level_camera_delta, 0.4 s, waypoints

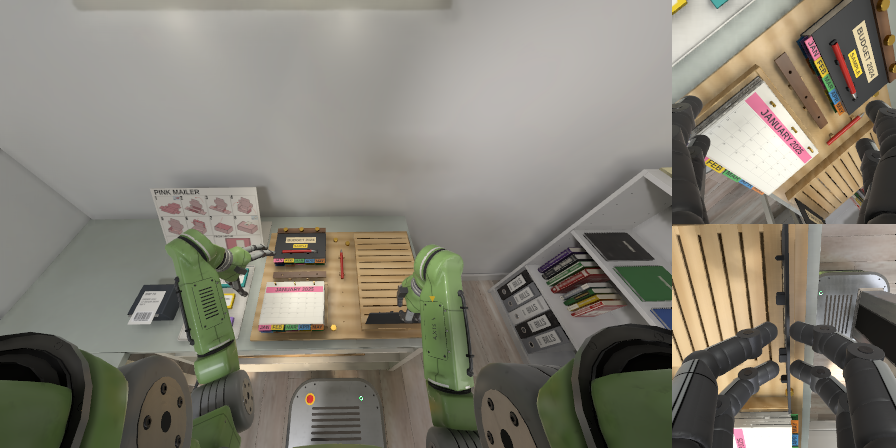R 209 663 226, 0 100 1, 2 1 -100, 9, tips 19 -12 147, 18 12 146, -18 12 146, -18 -12 146. L -258 643 338, 21 93 31, 53 -37 76, 126, tips 18 74 147, 18 -74 147, -18 -74 147, -18 74 147. Base. Camera 863, 0 77 63, 100 0 0

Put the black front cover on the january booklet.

R500533499499500500500t500500500i500500500m500500500r500500500 L500500500 B500500500
